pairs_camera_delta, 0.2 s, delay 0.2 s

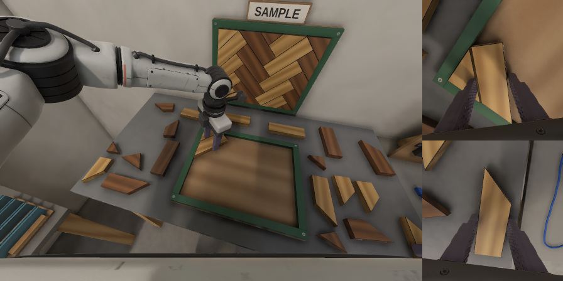R 553 284 375, 0 62 78, 94 26 -20, 48. L 1 2 584, -5 55 83, 49 74 -46, 54. Base. Head 0 52. Camera 500, 0 -62 -78

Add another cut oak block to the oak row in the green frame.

R: position x=-20 y=-43 z=-34 rotation rx=+0.1 ry=-0.6 rz=-0.8 grip=-10 | L: position x=-10 y=-16 z=-19 rotation rx=-3.1 ry=+1.2 rz=-1.7 grip=+5 | base forward=+0 left=+0 turn_left=+0.0 | head pan=-0.1 tilt=+0.0
